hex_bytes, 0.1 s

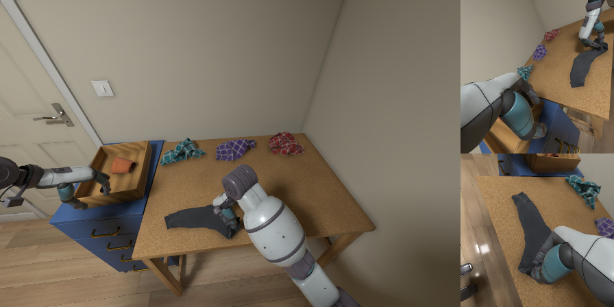R 0 651 330, 26 92 -30, -61 40 68, 1, tips 20 44 154, 26 67 156, 6 64 153. L -477 514 353, 0 100 0, -56 0 -83, 50, tips 22 -23 153, 30 -93 155, 6 -93 155. Base. Head -6 41. Camera 1506, 0 66 75, 100 0 0

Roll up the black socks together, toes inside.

8028417FE8427FC7FEFFF800800800800800800800800800800800800800800800946800800800800800800800800800800800800800800
